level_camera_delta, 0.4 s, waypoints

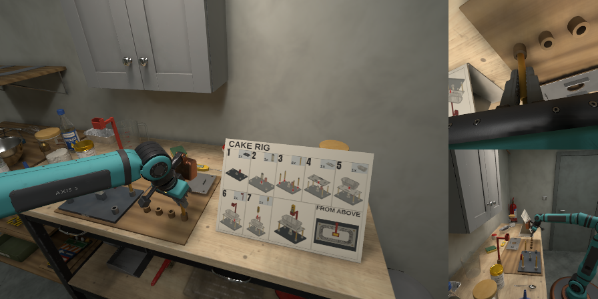R -164 534 594, 18 94 30, -86 1 51, 11. Base. Camera 611, -2 49 87, 100 5 0

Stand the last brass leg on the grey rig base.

R492465501500500500489 B500500500
